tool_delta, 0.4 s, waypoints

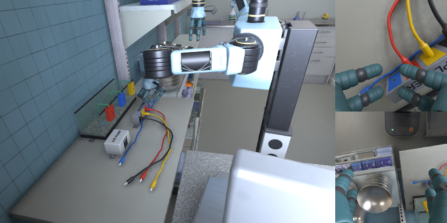R 142 220 1110, 0 100 0, -36 0 -93, 112, tips 19 -66 131, 19 66 131, -19 66 131, -19 -66 131. L -99 495 933, 1 100 -1, -80 0 -60, 21, tips 19 18 109, 19 -19 109, -19 -18 109, -19 18 109. Base. Camera 1465, -2 51 86, 100 5 0

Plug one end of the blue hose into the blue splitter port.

R500500500500500500500 L457471500498501559500t500501500i500500500m500500500r500500500 B500500500
